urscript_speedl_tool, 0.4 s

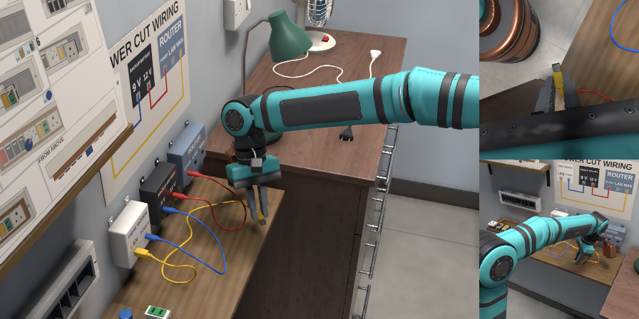R 41 852 1013, 13 93 -35, -93 0 -36, 14. Base. Camera 921, 0 57 82, 100 0 0

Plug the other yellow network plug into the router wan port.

speedl(in_tool([-0.056, 0.001, -0.123, -0.53, 0.01, 1.31]), a=5)
rq_move(238)
set_base([0.000, 0.000, 0.000])
